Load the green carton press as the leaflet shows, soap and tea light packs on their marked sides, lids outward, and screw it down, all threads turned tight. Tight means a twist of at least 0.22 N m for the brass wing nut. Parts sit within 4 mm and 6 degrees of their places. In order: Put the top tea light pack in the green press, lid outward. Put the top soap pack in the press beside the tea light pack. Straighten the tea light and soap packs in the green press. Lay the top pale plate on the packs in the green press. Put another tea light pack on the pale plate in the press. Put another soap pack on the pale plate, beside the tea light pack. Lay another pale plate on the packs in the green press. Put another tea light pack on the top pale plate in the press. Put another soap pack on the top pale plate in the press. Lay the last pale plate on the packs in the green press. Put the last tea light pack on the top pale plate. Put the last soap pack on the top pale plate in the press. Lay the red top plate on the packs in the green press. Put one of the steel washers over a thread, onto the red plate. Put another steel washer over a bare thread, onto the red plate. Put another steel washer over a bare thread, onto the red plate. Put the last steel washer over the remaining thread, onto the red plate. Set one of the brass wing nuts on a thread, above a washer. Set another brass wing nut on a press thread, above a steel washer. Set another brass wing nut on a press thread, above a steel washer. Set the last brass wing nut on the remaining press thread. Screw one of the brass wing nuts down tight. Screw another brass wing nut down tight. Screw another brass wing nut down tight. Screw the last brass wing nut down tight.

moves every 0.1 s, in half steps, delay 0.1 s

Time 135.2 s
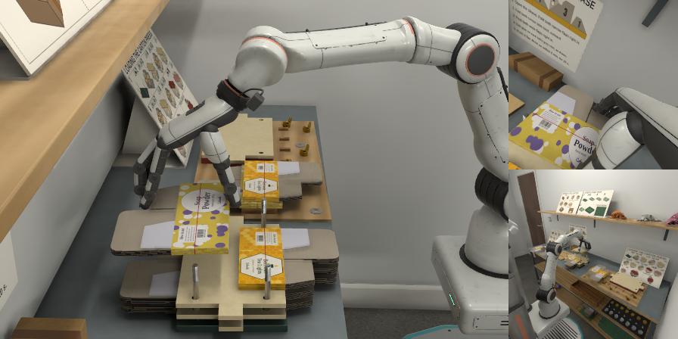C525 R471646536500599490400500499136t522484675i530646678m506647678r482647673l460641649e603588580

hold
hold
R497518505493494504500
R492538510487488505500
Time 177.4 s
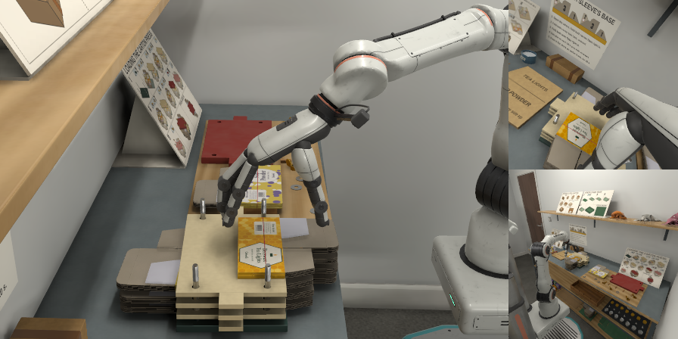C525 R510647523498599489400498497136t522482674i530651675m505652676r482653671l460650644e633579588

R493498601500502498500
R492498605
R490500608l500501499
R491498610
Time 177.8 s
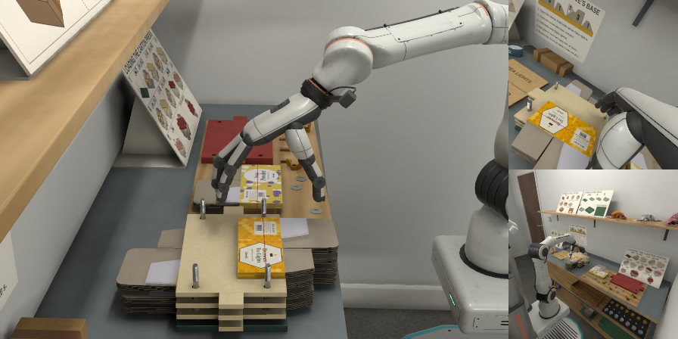C525 R508647545499599488400498497136t522476671i530657672m505657673r482658668l460654641e639579592

R491498610502502500500
R492498607l499503498
R492500605
R490498608502502501500
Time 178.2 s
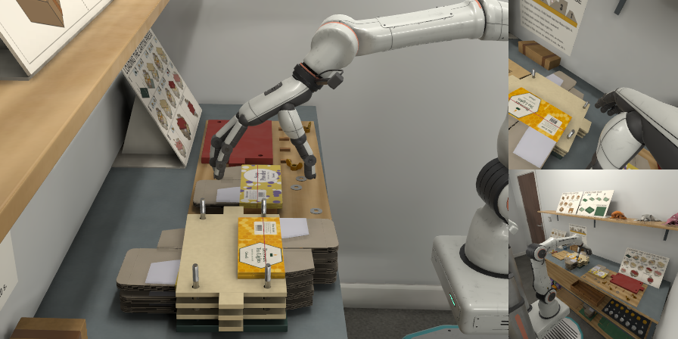C525 R506647571499599488400499498136t522476670i530657672m505657673r482658668l460654642e643579593

R491498610504504501500l500501499
R492500607
R490500608
R490504606501502498500l499504497
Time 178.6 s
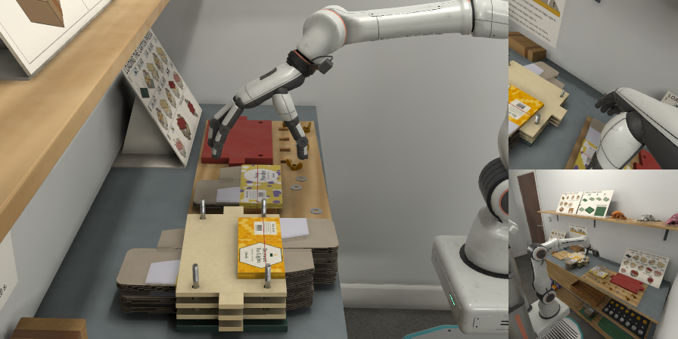C525 R504647593499599489400499499136t522476670i530657672m505657673r482658668l461651643e641579593

R490508606
R491526601502502500500
R493542595
R494562582
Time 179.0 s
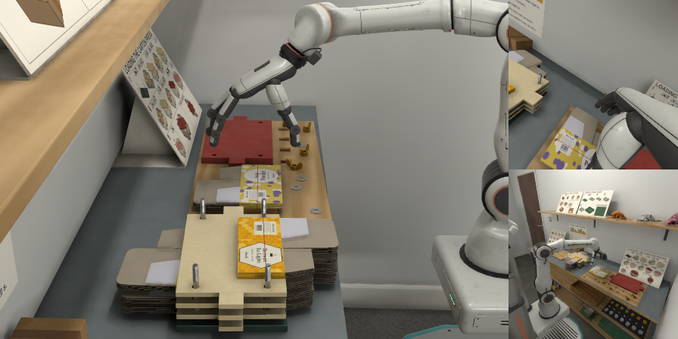C525 R501651615500599489400500500136t522476670i530657672m505657673r482658668l461652643e634579595

R495572569
R497566552
R498546533502502501500
R500522515
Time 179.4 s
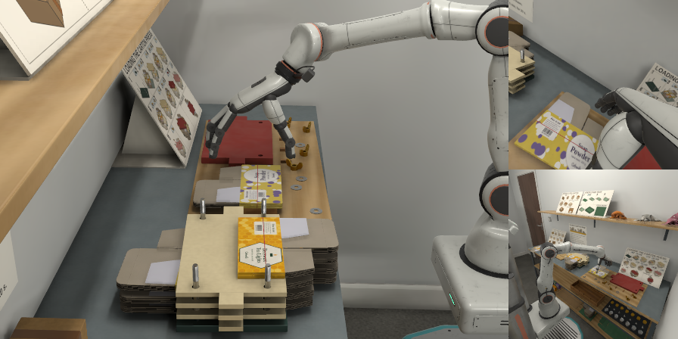C525 R500666630500599489400500500136t522476670i530657672m505657673r482658668l461652643e626580600

R501506504
hold
hold
hold
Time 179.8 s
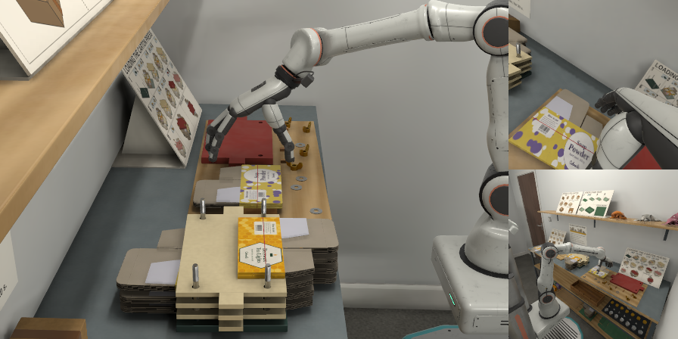C525 R500667631499599490400499501136t522476670i530657672m505657673r482658668l461652643e626580600

hold
hold
R500498498
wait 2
R502500500
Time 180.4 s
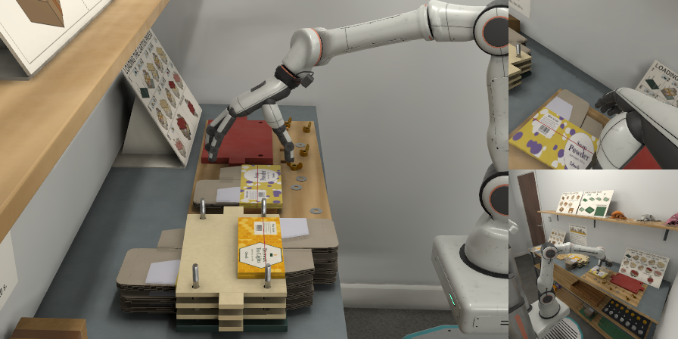C525 R500667630499599490400499501136t522476670i530657672m505657673r482658668l461652642e626580600

hold
R502512500
R502536500
R502552500500502500500
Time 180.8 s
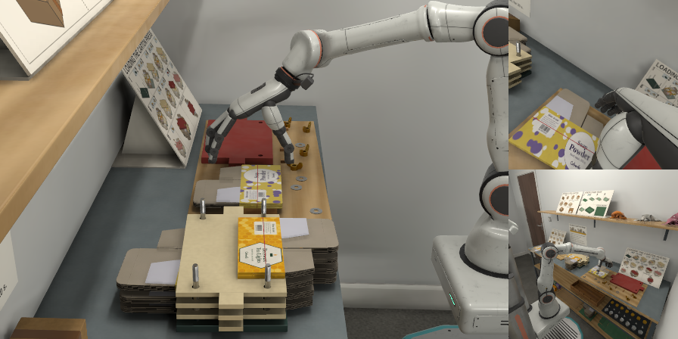C525 R500671630499599490400499501136t522476670i530657672m505657673r482658668l461652642e625581601

R500550502
R502534501
R502514500
hold
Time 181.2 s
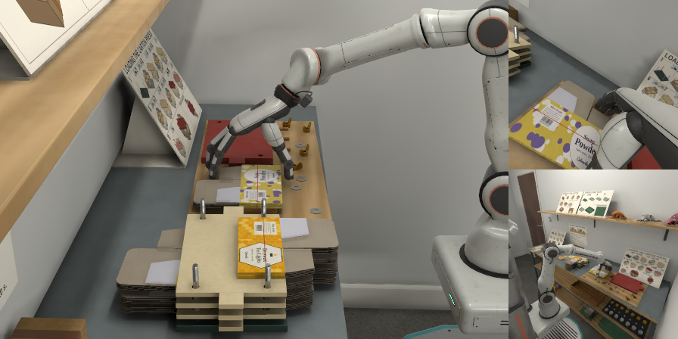C525 R500679630499599490400500502136t522476670i530657672m505657673r482658668l461652642e623581602

hold
hold
Rt500505503i500494503m500494503r500494503l500492505
Rt500511506i500489506m500489505r500488505
Rt500511505i500489505m500488504r500488504
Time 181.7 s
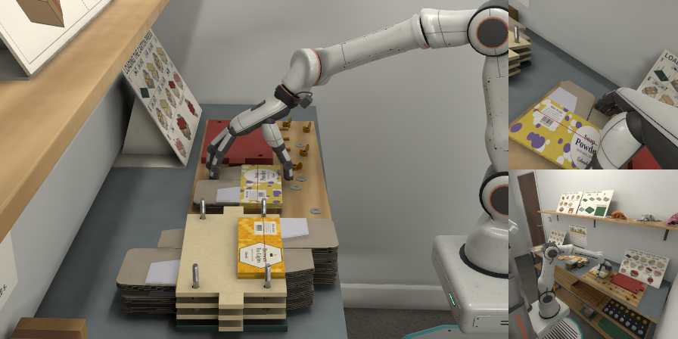C525 R500678630499599490400499502136t521480673i530652675m505651676r482652671l461645647e623581601

Rt500511503i500489503m500497501r500490502l500496502
Rt500505501i500500499m500502499r500499500l499501500
Rt499513503i500498500m500501499r500499500
Rt499520504i500494502m500497500
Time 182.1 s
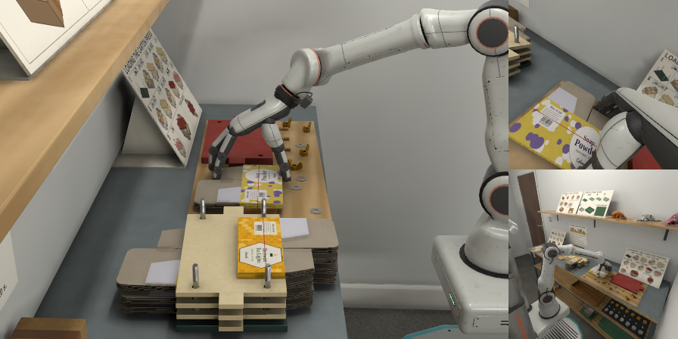C525 R500679630499599490400499502136t522484675i530649676m505650677r482648672l460644648e623581601

Ri500491503r500496501
Rt500521505i500486505m500491502r501494502l500498501
Rl500497502
R502486501
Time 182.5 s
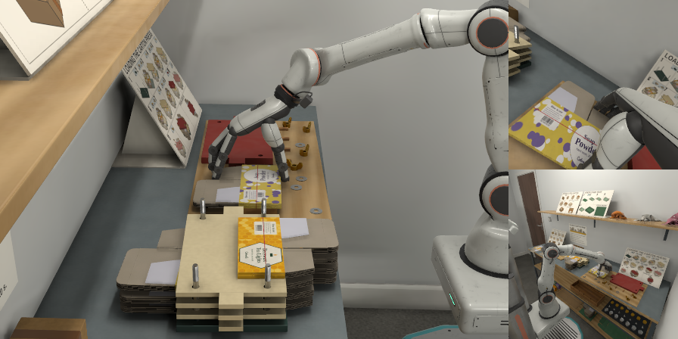C525 R500678630499599490400499502136t522485675i530649677m505648678r482648672l460643648e623581601

R502466501t499521505m500493501r500497501
R502436500i500489503m500495501
R502412500
R500396494
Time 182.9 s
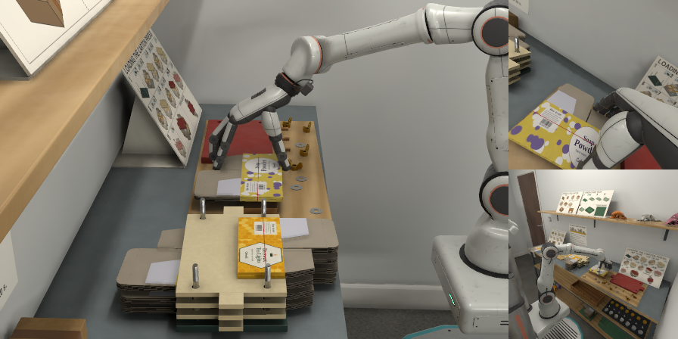C525 R500666631499599490400499502136t521485675i530648677m505648678r482648673l460642649e626580600

R498392486
R491406465
R482430437
R473458412498498499500
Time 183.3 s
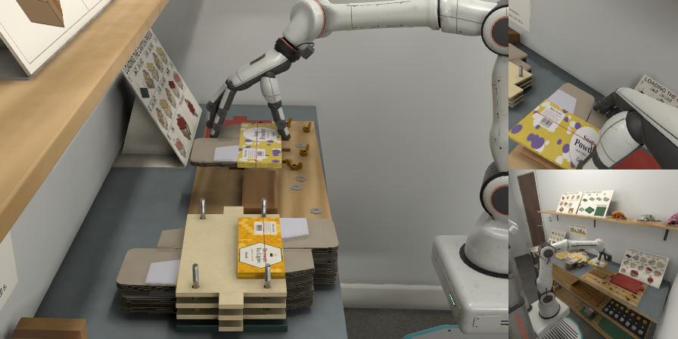C525 R498646623499599490400499502136t521485675i530648677m505648678r482648673l460642649e629580598

R471482402
R471496400500498500500
R470498398
R470496398
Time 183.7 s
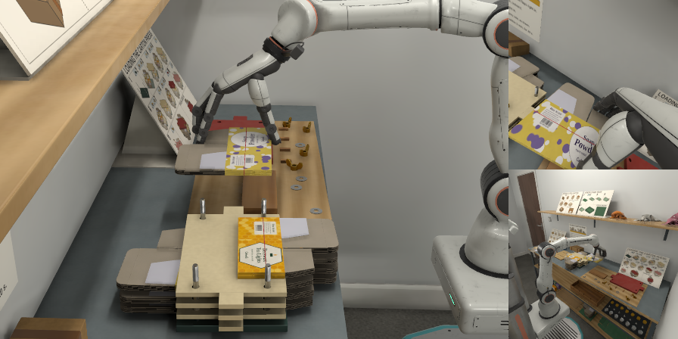C525 R491644601500600491400500501136t521485675i530648677m505648678r482648673l460642649e627580596

R472496400498498500500
R472498400
R471500402
R471496402
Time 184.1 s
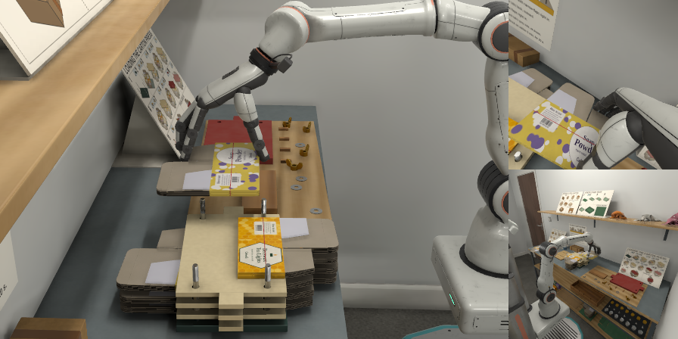C525 R485644581501600491400501500136t521485675i530648677m505648678r482648673l460642649e622581593

R472496400
R472498400497498503500
R471498402
R471496402498498500500
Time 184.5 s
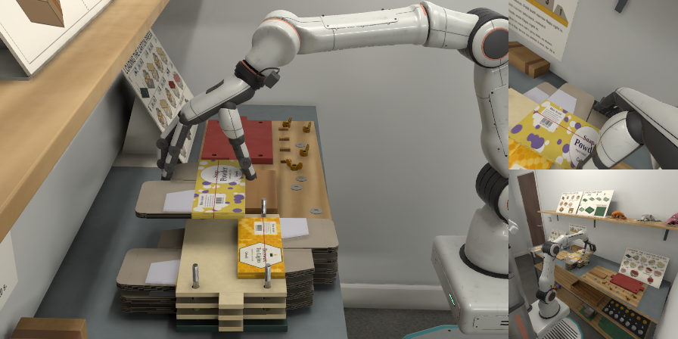C525 R477644556500600490400500500136t521485675i530648677m505648678r482648673l460642649e612584587

R473498402
R477502417
R482506438
R492506467
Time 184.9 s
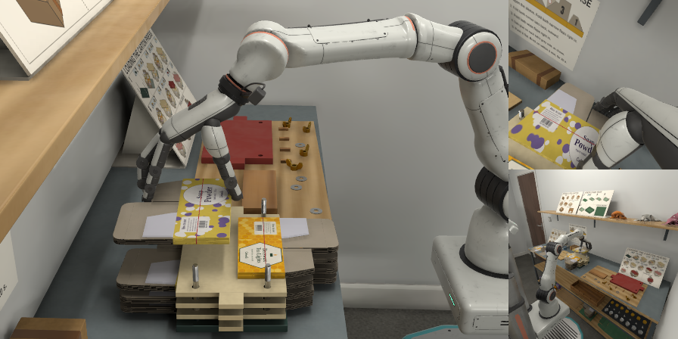C525 R471645537501600491400501499136t521485675i530648677m505648678r482648673l460642649e603588581

hold
R500496502
hold
R501496504498498500500
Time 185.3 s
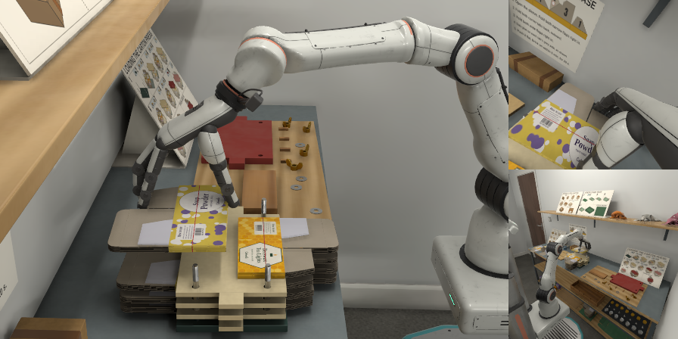C525 R471646535500600490400500499136t521485675i530648677m505648678r482648673l460642649e602589580

hold
R502496501t501522505i499489503m501494500
R500504502498498500500
R496516507494490501500
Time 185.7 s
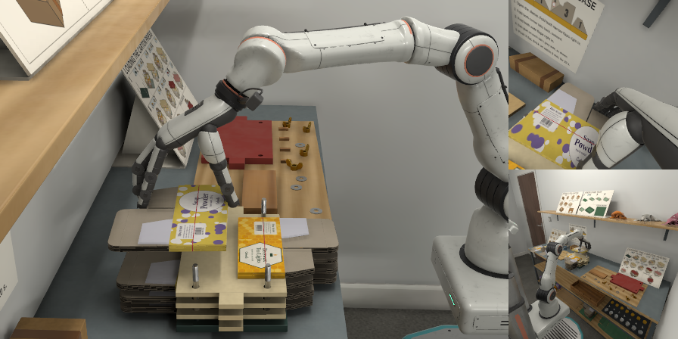C525 R471646535500599489400500497136t522485676i530648677m505648678r482648673l460642649e602589580

R491532513493486504500
R489546513493484504500
R492550510494488501500
R497544505496494501500t498521505
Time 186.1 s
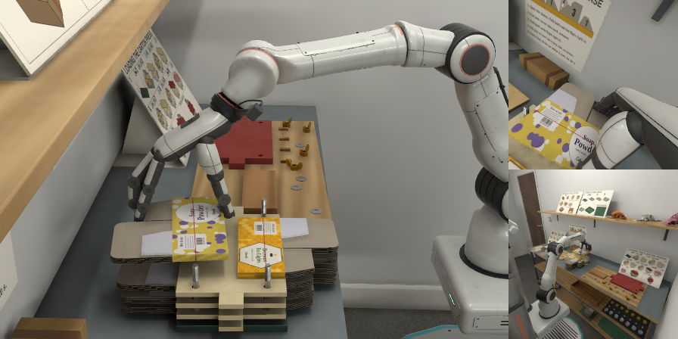C525 R468656537500599485401498486136t522486676i530648677m505648678r482648673l460642649e601589583

R501532504
R503524503
R502514501
hold
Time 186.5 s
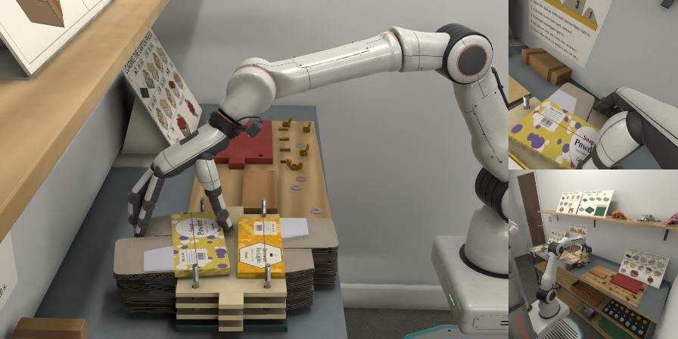C525 R468662537500599485401498486136t521485675i530648677m505648678r482648673l460642649e601589583

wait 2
R502498501
Rt500516504i500491503m500495501r500497501
R500498502t500505501i500497501m500498500r500499500
Rt500499500i500501500m500501500r500501500
R498498500t500499500i500502499m500501500l500501499
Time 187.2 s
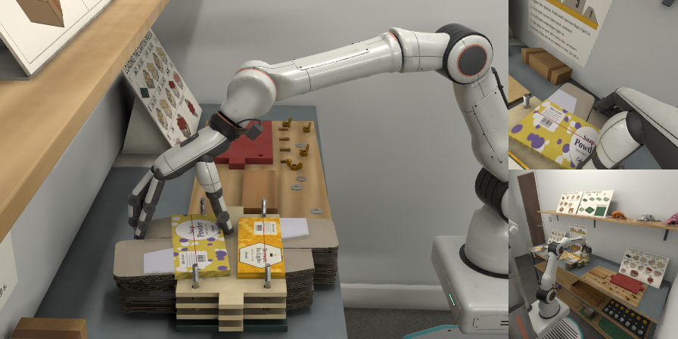C525 R468662537500599485401498486136t522484675i530649677m505649678r482648673l460642649e601589583

R498496500t500499500i500502499m500502500r500502500l500502499
Rt500499500i500504498m500503499r500503499l500503499
Rt500499499i500509496l500503499
R499494502500500492500i500510495r500502499
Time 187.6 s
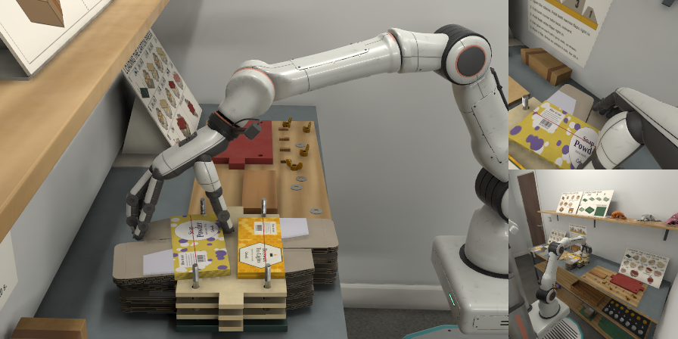C525 R468662537500599485401498486136t521481674i530648677m505651677r482651672l460644648e600590583

R497488503502498485500i500512494m500501499
R499488502502496485500t500498500i500507497l500504497
R505488503501498489500i501503499
R513492503t500499499i501501499l500504498
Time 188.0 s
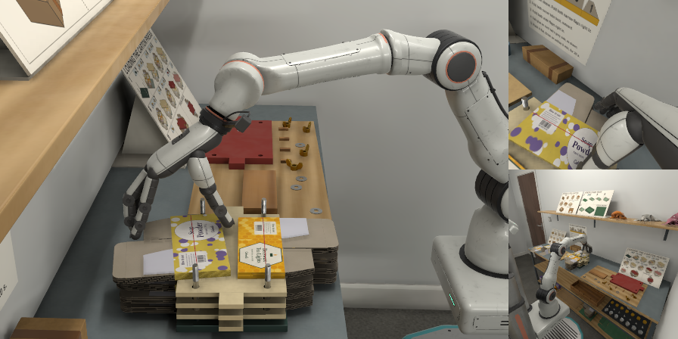C525 R468661537509599486401506484136t521480673i529653675m505653676r482653671l460646646e595593582

R517496502t500501500i501500500
R519498501t500502500m500499501
R519498501i500503498
R513498501
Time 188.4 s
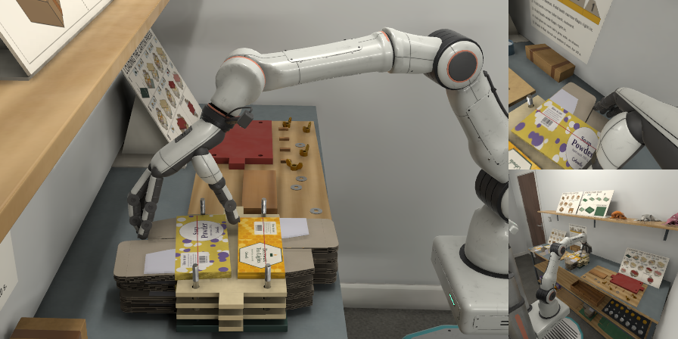C525 R471660538510598486402508485136t522481673i530650676m505653676r482653671l460650644e598591582

Ri500507497
Ri500510496
Ri501510495
Ri501508496
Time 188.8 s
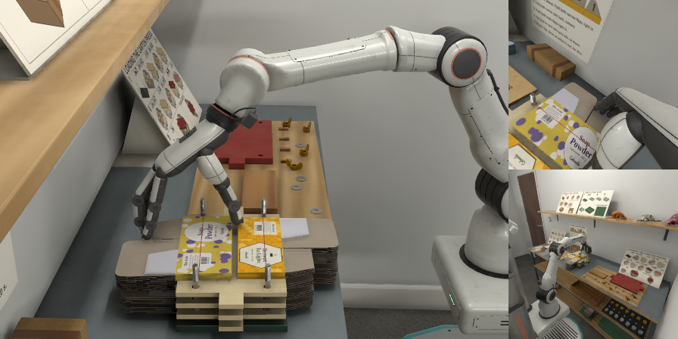C525 R472660538510598486402508485136t522482674i530652676m505652677r482653671l460650644e598591582

hold
R503496503i501506496
Ri501508495
Ri501509494
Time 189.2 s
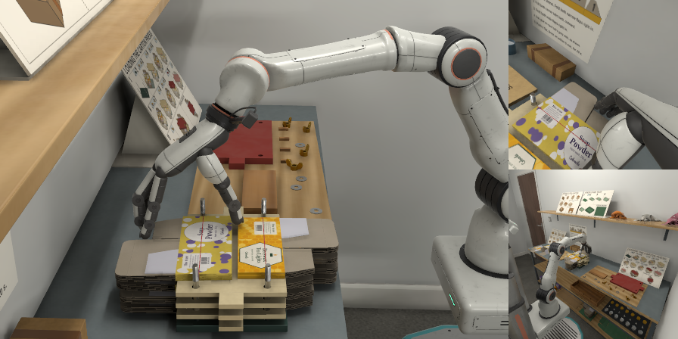C525 R472660538510598486402508485136t522481673i530655675m505652677r482653671l460650644e598591582

R500498502i500502498
Ri499493502
hold
R505498503
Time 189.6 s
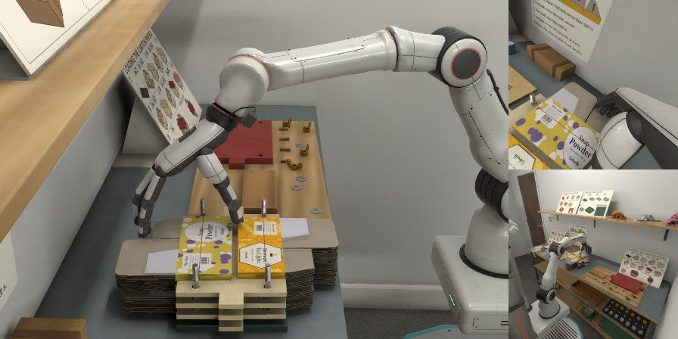C525 R472660538511598486402508484136t521481673i530653674m505652677r482653671l460650644e598591582

R511498501i500498501
R511498501
hold
R504498501500500498500
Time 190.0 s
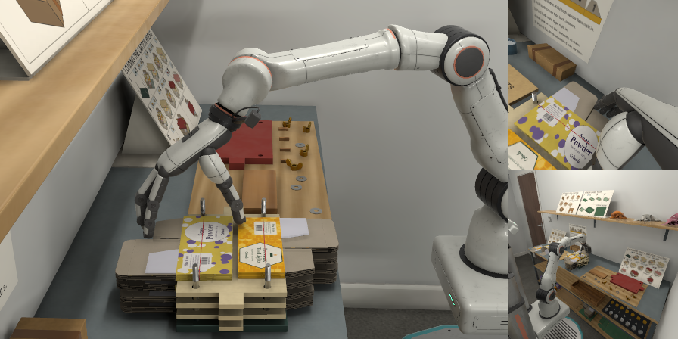C525 R473660538510598486402508485136t521482674i530652675m505652677r482653671l460650644e599590583

hold
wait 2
R505498503
R509498502i501499501
hold
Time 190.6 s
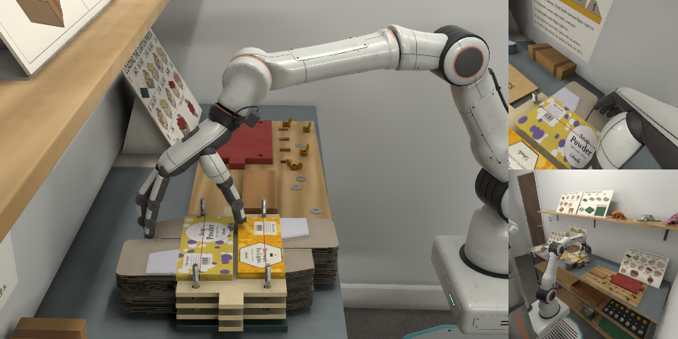C525 R474660538511598486402509485136t521482674i530652675m505652677r482653671l460650644e600590583

Ri501498501
hold
hold
Ri500498500
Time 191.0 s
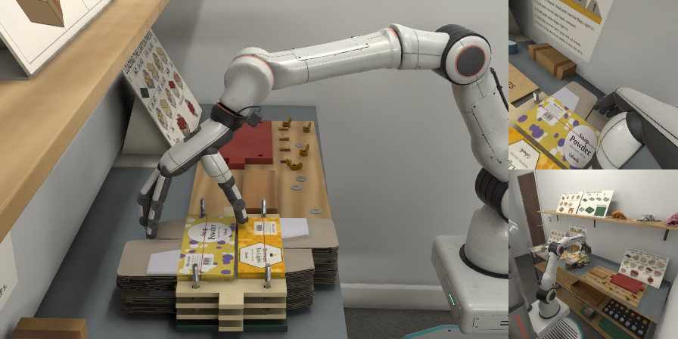C525 R474660538511598486402509485136t521482674i530652676m505652677r482653671l460650644e600590583

R500492502
R496480501i499499500
R494464501i499501500
R499448502
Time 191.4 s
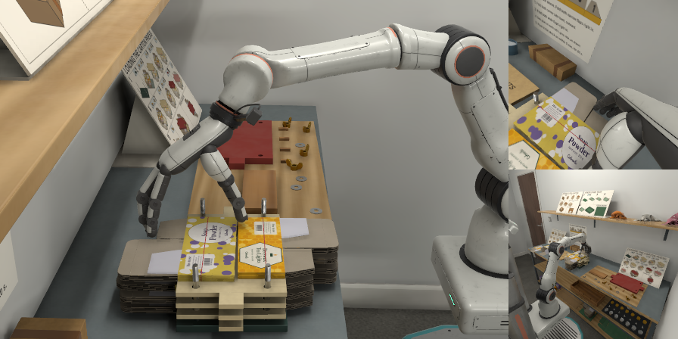C525 R474657538511598486402509485136t521482674i530650676m505652677r482653671l460650644e599590582

R500446502i500501500
R502456501
R502474501
hold
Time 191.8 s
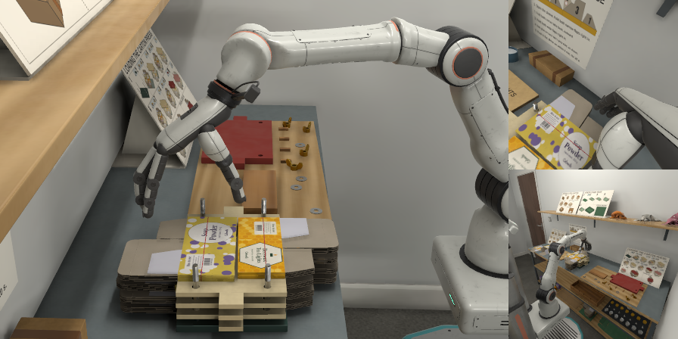C525 R473648538511598486402509485136t521482673i530652675m505652677r482653671l460650644e599590582

hold
hold
hold
R505498530t500495497i500505497m500505497r500505497l500505496
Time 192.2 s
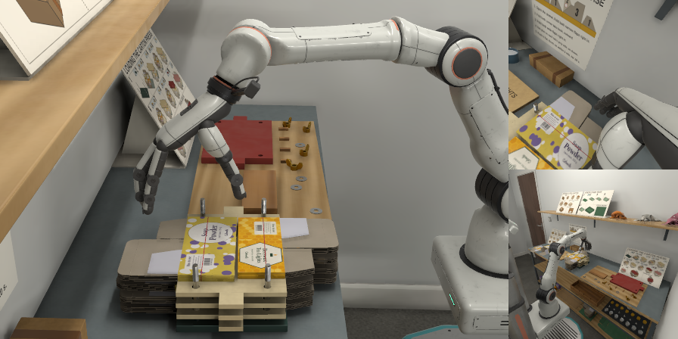C525 R473647538511598486402509485136t521481673i530652675m505652677r482653671l460650644e598591582

R509498560502502501500t500489495i500509494m500511493r500508494l500510492
R511496586t503486492i500515490m500509492r500514490l500515488
R515498601502502501500t505482490i500516488m501510490r500517487
R515500608502504501500t499488492m500510491r500512491
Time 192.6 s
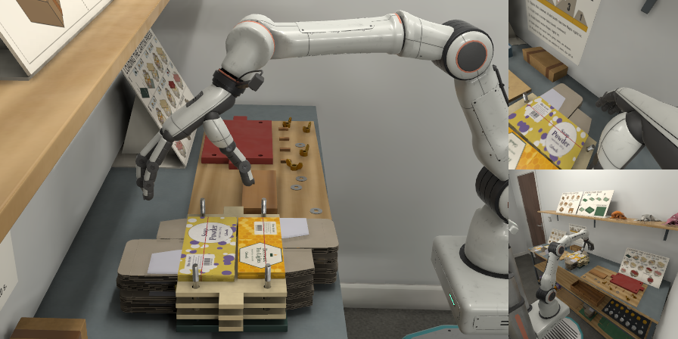C525 R475647552510599487401508486136t524468667i530664667m505662669r482664663l461660637e602588586

R516500612502504501500t496493495i500507494m500511493r500507494l499506495
R515500610502504501500t496498498l499505495
R514500606502504501500l499506494
R514500606504504501500l499504496
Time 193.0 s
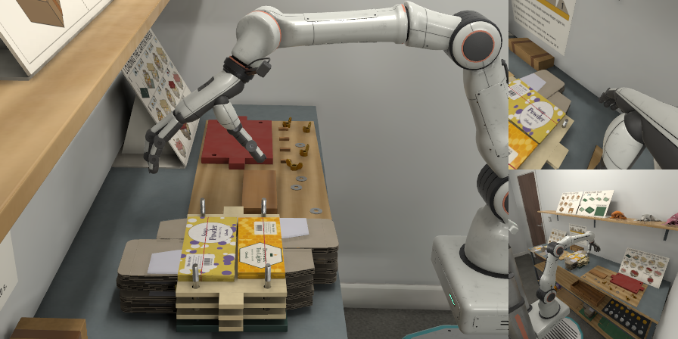C525 R478647579508599488401506489136t521458660i530673659m505674661r482674655l459668629e609585594

R515500608504504501500
R516498605504504501500
R517500607
R515500608504504501500
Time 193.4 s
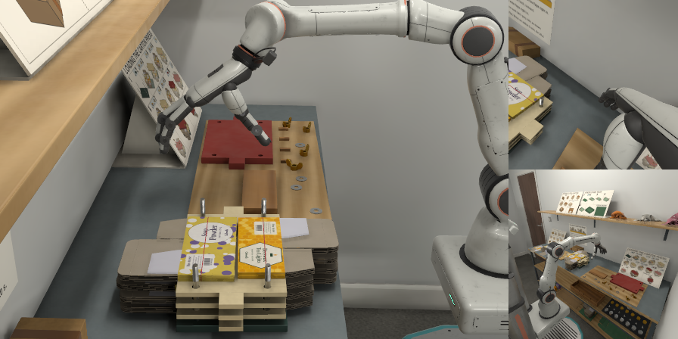C525 R481648602506599490401505491136t521458660i530674659m505674661r482675655l459670627e612584599

R515500610
R517498607502504501500
R514500606502504501500
R514500606504504501500
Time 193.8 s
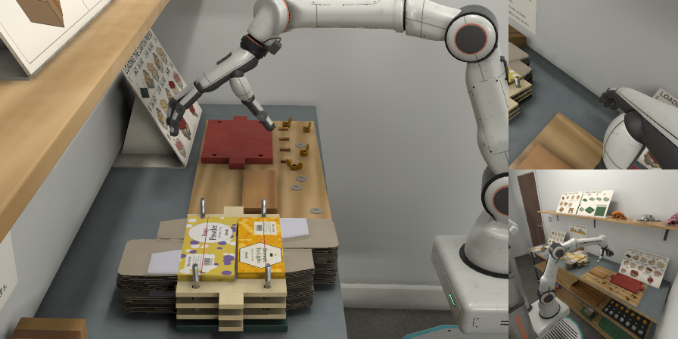C525 R484648626505599491400504494136t521458660i530674659m505674661r482675655l459670627e611585604

R515500608504504501500
R516500605505504503500
R516500605
R516500605502504501500
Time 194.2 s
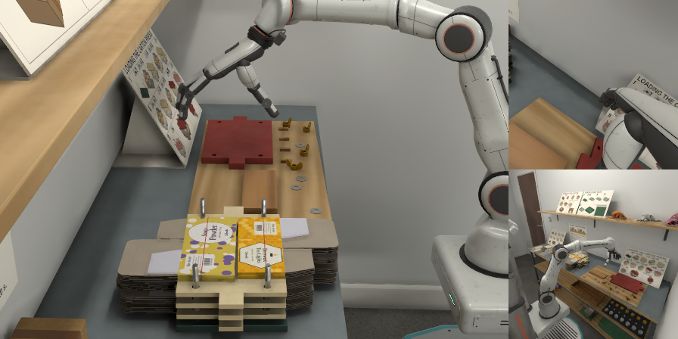C525 R487648647503600493400503496136t521458660i530674659m505674661r482675655l459670627e610586609

R514502606502504501500
R514510604504504501500
R514524597504504501500
R512544590
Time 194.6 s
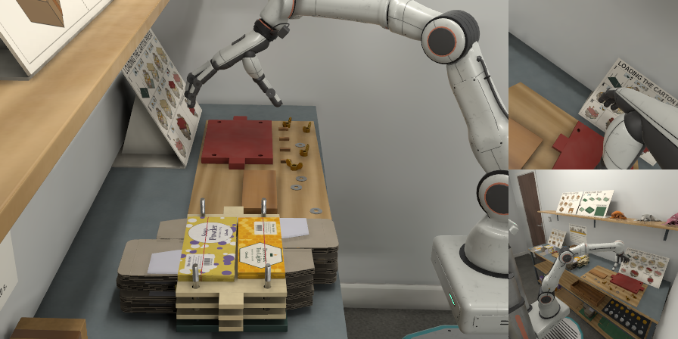C525 R489650671502600494400502499136t521458660i530674659m505674661r482675655l459670627e606590618

R512562581502502501500
R510576572502502501500
R510578564502502501500
R507564546502502501500
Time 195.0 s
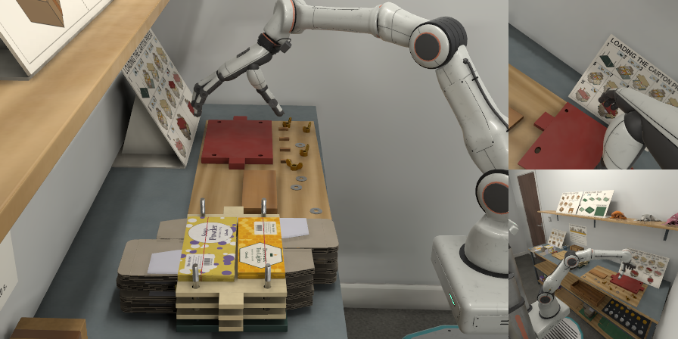C525 R492667690502600495400502500136t521458660i530674659m505674661r482675655l459670627e601597629

R506546532
R503522514
hold
hold
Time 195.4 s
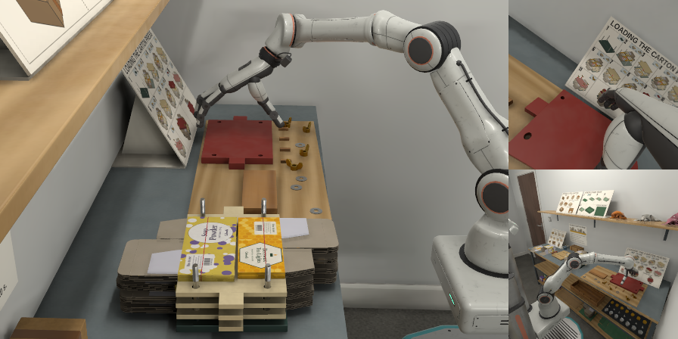C525 R492674695501600495400501501136t521458660i530674659m505674661r482675655l459670627e600599632

hold
hold
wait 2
R503498495
hold
